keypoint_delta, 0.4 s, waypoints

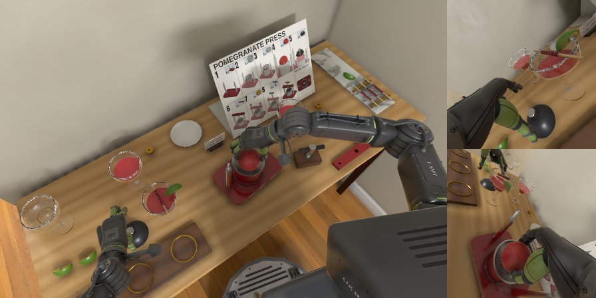R 69 785 422, -2 100 0, -98 -2 18, 65, tips 14 8 124, 24 87 125, 6 90 125, -10 43 55, -22 42 50. L -304 825 205, -10 97 24, 36 26 -90, 96, tips 15 10 123, 24 -104 125, 6 -104 125, -10 -40 66, -21 -39 60. Base. Camera 915, -2 87 50, 100 2 0

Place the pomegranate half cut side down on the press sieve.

R503503501484501501513500496t501512499i499496500m500493499r500500500l500500500 L501499500498500505501502497t500501500i500499500m500500500r500500500l500500500 B500500500
